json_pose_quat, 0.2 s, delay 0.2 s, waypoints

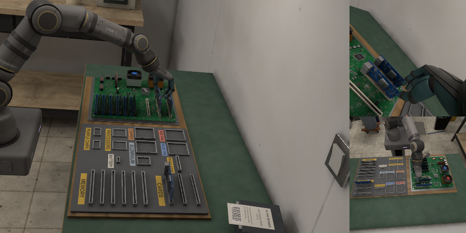R 591 188 111, 1 -1 -100, 100 1 1, 12, tips 13 27 105, 20 52 105, 5 51 105. Base. Camera 381 -1149 798, 17 85 -49, 98 -12 13
{"arm": {"position": [0.591, 0.188, 0.111], "rotation": [0.007, 0.704, 0.710, -0.002], "gripper": 0.012, "thumb": [0.013, 0.027, 0.105], "index": [0.020, 0.052, 0.105], "middle": [0.005, 0.051, 0.105]}, "base": [0.000, 0.000, 0.000]}

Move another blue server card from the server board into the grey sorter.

{"arm": {"position": [0.591, 0.243, 0.110], "rotation": [0.009, 0.700, 0.714, -0.002], "gripper": 0.013, "thumb": [0.013, 0.026, 0.105]}}
